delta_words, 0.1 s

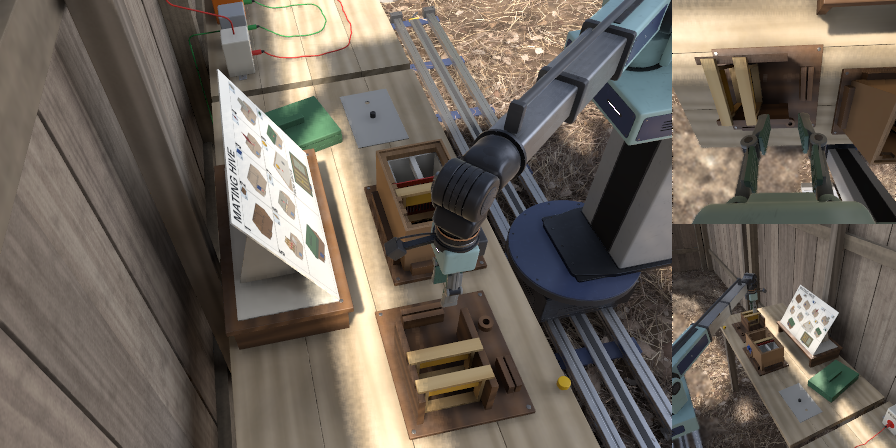R 127 795 546, -5 100 -1, -19 0 98, 36. Camera 987, -5 75 66, 100 7 0

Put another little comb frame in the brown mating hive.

R left 2 down 15 near 59 tipright 2
